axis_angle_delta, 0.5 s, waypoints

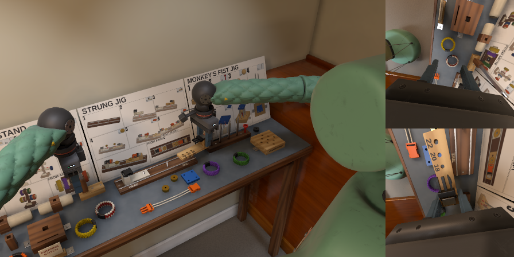R 737 -277 118, 0 -1 -100, 100 -4 0, 35. L 762 212 202, -1 0 -100, 98 -18 -1, 54. Camera 25 376 871, 62 -52 -58, -65 -76 -2

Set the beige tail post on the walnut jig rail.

right position: 0.5 3.8 -0.4; rotation: 0.05 -0.01 -1.00 7.8; gripper: 2.5
left position: 0.0 0.0 0.0
